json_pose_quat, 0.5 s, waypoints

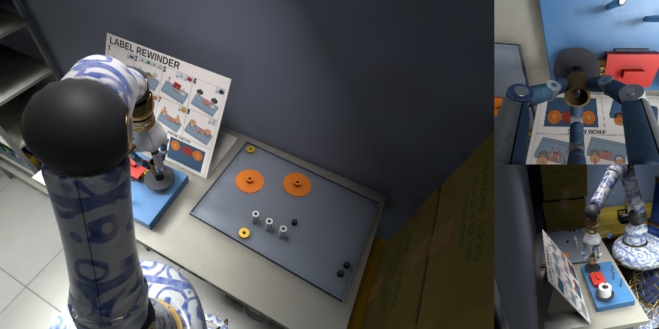R 448 81 115, 1 0 -100, 76 65 0, 26, tips 0 -20 146, 19 11 146, -17 10 146. Camera -12 -192 756, 61 5 -79, 12 -99 4
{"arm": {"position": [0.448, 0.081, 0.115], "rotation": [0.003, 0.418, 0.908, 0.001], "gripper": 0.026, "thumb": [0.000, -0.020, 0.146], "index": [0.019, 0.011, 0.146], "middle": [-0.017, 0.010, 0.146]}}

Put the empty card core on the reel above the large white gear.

{"arm": {"position": [0.448, 0.082, 0.100], "rotation": [0.004, 0.423, 0.906, 0.001], "gripper": 0.011, "thumb": [0.000, -0.008, 0.141], "index": [0.005, 0.002, 0.139], "middle": [-0.003, 0.000, 0.138]}}
